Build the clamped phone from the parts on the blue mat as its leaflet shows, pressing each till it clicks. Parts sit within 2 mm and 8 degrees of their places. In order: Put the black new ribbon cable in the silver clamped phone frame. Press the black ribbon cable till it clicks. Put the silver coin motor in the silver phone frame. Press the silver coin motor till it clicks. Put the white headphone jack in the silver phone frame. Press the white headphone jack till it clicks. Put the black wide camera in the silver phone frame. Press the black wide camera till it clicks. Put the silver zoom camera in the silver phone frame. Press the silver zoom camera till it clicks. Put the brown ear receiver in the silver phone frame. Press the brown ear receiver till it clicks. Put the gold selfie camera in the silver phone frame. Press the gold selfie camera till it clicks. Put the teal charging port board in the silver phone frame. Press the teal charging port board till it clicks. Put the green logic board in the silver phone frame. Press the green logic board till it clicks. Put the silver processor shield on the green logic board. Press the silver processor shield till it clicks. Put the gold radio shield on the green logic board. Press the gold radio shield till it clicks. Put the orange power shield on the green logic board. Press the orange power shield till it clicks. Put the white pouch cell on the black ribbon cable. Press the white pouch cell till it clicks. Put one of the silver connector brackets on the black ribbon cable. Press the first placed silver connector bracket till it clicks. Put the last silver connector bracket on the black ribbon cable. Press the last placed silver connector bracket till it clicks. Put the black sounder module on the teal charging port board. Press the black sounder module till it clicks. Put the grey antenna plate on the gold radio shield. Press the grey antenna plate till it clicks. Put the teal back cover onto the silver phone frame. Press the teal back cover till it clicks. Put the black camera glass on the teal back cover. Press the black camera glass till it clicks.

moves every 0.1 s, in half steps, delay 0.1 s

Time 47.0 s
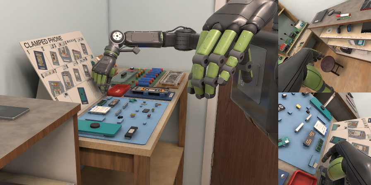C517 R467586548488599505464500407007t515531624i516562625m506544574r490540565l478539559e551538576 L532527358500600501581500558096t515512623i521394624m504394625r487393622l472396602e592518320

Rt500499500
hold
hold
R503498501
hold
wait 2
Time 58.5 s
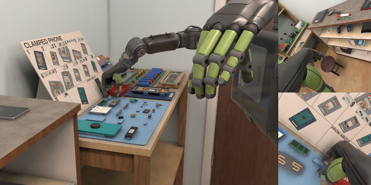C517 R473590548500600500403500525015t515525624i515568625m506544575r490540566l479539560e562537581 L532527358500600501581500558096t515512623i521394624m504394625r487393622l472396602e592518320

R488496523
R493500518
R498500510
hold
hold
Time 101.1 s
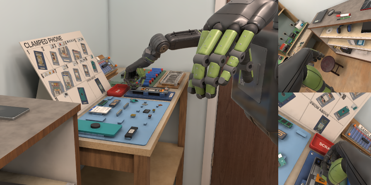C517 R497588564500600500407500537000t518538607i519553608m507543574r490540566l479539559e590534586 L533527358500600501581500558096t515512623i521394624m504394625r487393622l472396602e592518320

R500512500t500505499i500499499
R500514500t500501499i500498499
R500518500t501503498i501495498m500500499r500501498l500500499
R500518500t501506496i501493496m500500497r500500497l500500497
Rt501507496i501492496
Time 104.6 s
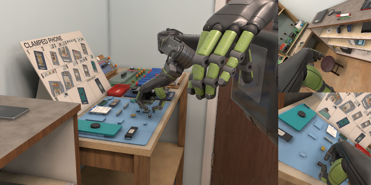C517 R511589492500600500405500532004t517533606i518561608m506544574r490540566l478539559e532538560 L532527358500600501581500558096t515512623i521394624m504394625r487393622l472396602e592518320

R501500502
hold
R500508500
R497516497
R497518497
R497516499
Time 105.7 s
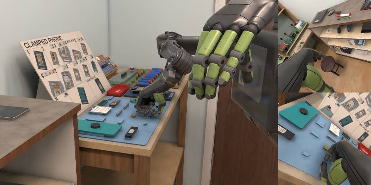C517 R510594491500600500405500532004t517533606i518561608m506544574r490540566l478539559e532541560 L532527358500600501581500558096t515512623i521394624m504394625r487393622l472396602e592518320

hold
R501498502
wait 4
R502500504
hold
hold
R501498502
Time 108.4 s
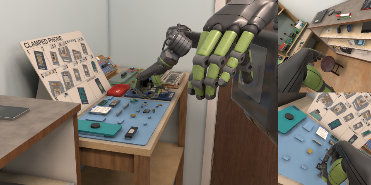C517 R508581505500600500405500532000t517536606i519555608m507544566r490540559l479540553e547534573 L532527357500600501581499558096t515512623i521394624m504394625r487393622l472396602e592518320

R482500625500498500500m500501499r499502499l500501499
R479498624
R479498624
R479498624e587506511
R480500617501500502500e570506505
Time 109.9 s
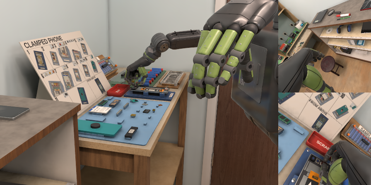C517 R498588569500600500405500531000t518536606i519555608m507545564r490542557l478541552e593535586 L533527358500600501581500558096t515512623i521394624m504394625r487393622l472396602e592518320

hold
hold
R497500499
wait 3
R501502497500504500500
R501506497500510500500
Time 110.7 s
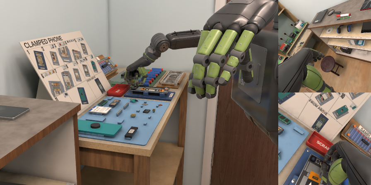C517 R498588569500600500405500531000t518536606i519555608m507545564r490542557l478541552e593535586 L533527358500600501581500558096t515512623i521394624m504394625r487393622l472396602e592518320

R499506498
R499506498
hold
hold
hold
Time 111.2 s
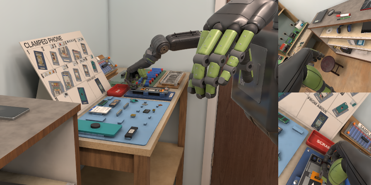C517 R498590568500600500406500535000t517536606i519555608m507545564r490542557l478541552e593535586 L533527358500600501581500558096t515512623i521394624m504394625r487393622l472396602e592518320

Rt500502499i500498499
Rt500499500i500499500
Rt500498500i500502500
R500496500
R500494500t500501500
R499492503t500501500i499502500m500499504r500500502l500498502
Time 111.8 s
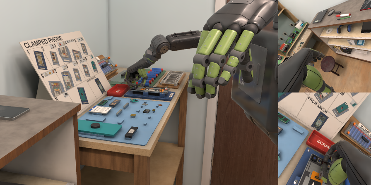C517 R498590568500600500406500535002t517534606i519557608m507545564r490542557l478541552e593535586 L533527358500600501581500558096t515512623i521394624m504394625r487393622l472396602e592518320

R499494503m500500506r501497504l501498503
Rt500500501m500500506r500498506l501499506
Rm500500502l501499505
Rm500500502r500501503
Rm500500502r500500502l500500502
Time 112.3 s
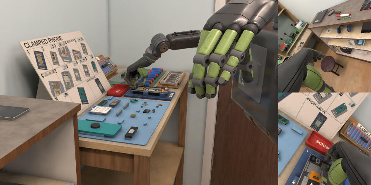C517 R498589569500600500406500535002t517535606i518559608m507544570r490540563l479539557e593535586 L533527358500600501581500558096t515512623i521394624m504394625r487393622l472396602e592518320

Rt500505500i501495500m499499504r500500502
R500500500
Ri501495500r500500501
Rt500503500i500495500
R500498500t500503500
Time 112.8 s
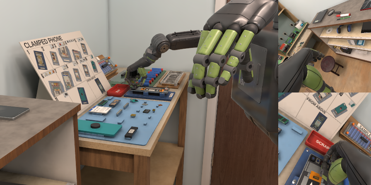C517 R498589569500600500406500535000t517539607i519554608m506543574r490540566l479539559e593535586 L533527358500600501581500558096t515512623i521394624m504394625r487393622l472396602e592518320

Rt500499499i500499499
Rt501502498i501496497m500501499r500500499l500500499
R497502499t501503498m500500498r500500497l500500498
R497506499t501506497i501494497m500500497l500500497
R500512500t500503499i500497499m500500497r500500497
R500514500m500500497r500500497l501501498
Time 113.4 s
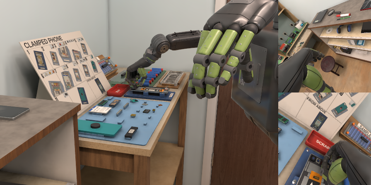C517 R498589569500600500406500535000t518540606i519551608m506543572r490540563l478539557e593535586 L533527358500600501581500558096t515512623i521394624m504394625r487393622l472396602e592518320

R502518499t501505498i501495498r500501498l501501498
R502518499t501508496i501493496m500500497r500501498l501501498
R502518499m500500497r500501497l500500498
R502514499m500500497l500500498
R500506500m500500497r500501497l500500498
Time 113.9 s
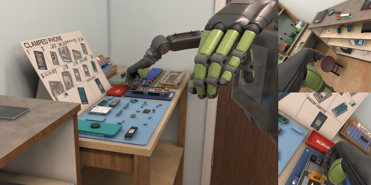C517 R498590569498600500406498535000t517541605i519551606m506543567r490541560l479540554e593535586 L533527358500600501581500558096t515512623i521394624m504394625r487393622l472396602e592518320

R500498500l500501498
R502488499499500498500m500501498
R500484500r499501499l500501499
R500488500i501493496m500501499r499501499
Rm500501499
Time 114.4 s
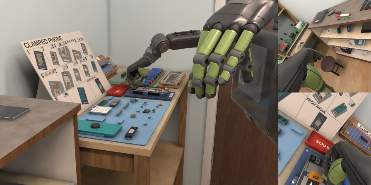C517 R498588569500600500406500535000t517541606i519551607m506544564r490542557l478541552e593535586 L533527358500600501581500558096t515512623i521394624m504394625r487393622l472396602e592518320

hold
hold
R499480494500496500500t501506496m500500501
R502464484500490500500t500501498i498499498m500499505r500500503l501499503
R511464454500472500500t500494500i498507500m500498508r500498508l501497505
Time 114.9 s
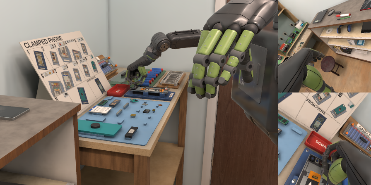C517 R499586568500600500406500534000t517541606i522550607m506545563r490543556l478542551e593535586 L533527358500600501581500558096t515512623i521394624m504394625r487393622l472396602e592518320

R518474425500454500500t500492501i498511501m500500506r500499506l500498504
R521486411500442500500t500493501m500500506
R522496408500436500500i498505501m500500504r500500502l500500502
R521500413500432500500r500500502
R519500418500432500500t501500500i499500500r500500502
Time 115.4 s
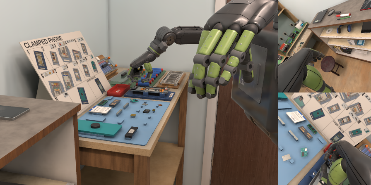C517 R503581549500600500400500492004t517533606i519561608m506544573r490541563l478539556e595534586 L533527358500600501581500558096t515512623i521394624m504394625r487393622l472396602e592518320

R518498420499432498500m500500501l501500502
R518498420497430499500t500501500r500499501
R518500420498430501500
R519500418500432500500r500499501
R521502413500436500500
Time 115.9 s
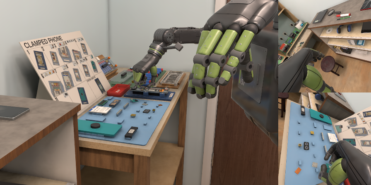C517 R508581527500600500426500433004t518533606i518561608m506543574r490541565l479539559e587535586 L533527358500600501581500558096t515512623i521394624m504394625r487393622l472396602e592518320

R520506413499440498500e428498489 Le498500501
R517520428499452498500
R511530450498468501500
R508534473498484501500
R503528492
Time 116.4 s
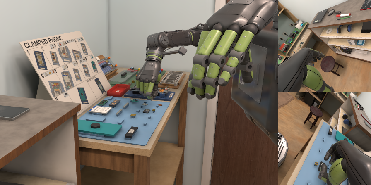C517 R513585507500600500466500406004t518534606i518561608m506543574r490540566l479539559e571535584 L532527358500600501581500558096t515512623i521394624m504394625r487393622l472396602e592518320

R500516500
R498504501500500500500
hold
hold
R503508501500498500500
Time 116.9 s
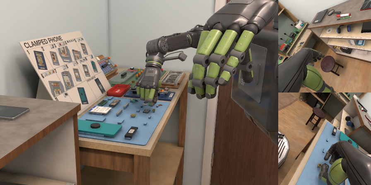C517 R513589506500600500469500405004t518534606i518561608m506543574r490540566l479539559e569536583 L532527358500600501581500558096t515512623i521394624m504394625r487393622l472396602e592518320

R505516502500494500500
R505520502
R503518501500496500500
R500512500
R500508500
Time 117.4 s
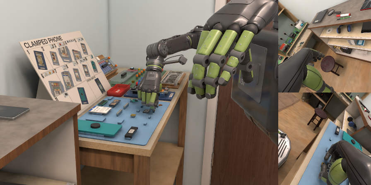C517 R514593506500600500472500404004t518534606i518561608m506543574r490540566l479539559e570537583 L532527358500600501581500558096t515512623i521394624m504394625r487393622l472396602e592518320

hold
hold
hold
Rt500504500i501495500
R500500500
Ri500495500
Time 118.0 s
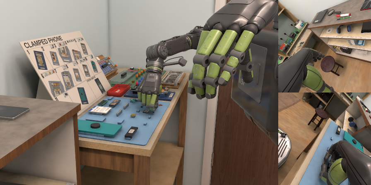C517 R514594506500600500472500404001t518535606i519559608m506543574r490540566l479539559e569537583 L532527358500600501581500558096t515512623i521394624m504394625r487393622l472396602e592518320

Ri500495500
Rt500498499i500499499
Rt501500498i501497497m500500498r500500498l500500499
Rt501502498i501497497m500500497r500500497l501500497
Rt500503499i500496499m500500497
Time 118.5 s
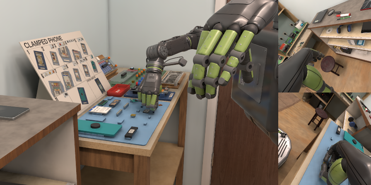C517 R514594506500600500472500404000t518535606i519555607m506543573r490540565l479539559e569537583 L532527358500600501581500558096t515512623i521394624m504394625r487393622l472396602e592518320

Rm500500497r500500497l501500497
Rt500504498m500500497r500500497
Rm500500497l500500498
Rt501505498i501496498m500500497r500500497l500501498
R498488501
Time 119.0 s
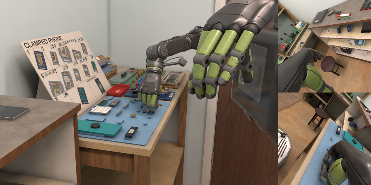C517 R514594506500600500472500404000t517535606i519555608m506544568r490540561l479539555e569537583 L532527358500600501581500558096t515512623i521394624m504394625r487393622l472396602e592518320

R498468501m500500497r500501498l500501498
R496450515
R491436539
R483446572499502498500m500501499r500501499l500501499
R477472603
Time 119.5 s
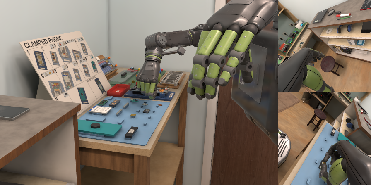C517 R513583512500600500472500404000t518535606i519555608m506544565r490541558l479540552e572536584 L532527358500600501581500558096t515512623i521394624m504394625r487393622l472396602e592518320

R473492625500502500500
R470500628
R470500628502502499500
R470500628502502499500
R469500622
